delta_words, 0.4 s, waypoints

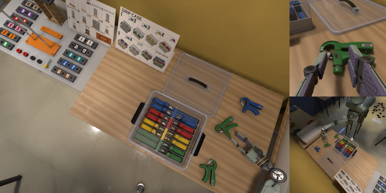R 563 1008 -13, -49 46 74, 83 -1 56, 36. Base. Camera 1090, 0 97 24, 100 0 0

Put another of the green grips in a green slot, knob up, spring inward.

R left 16 down 52 away 26 tipleft 1 B500500500
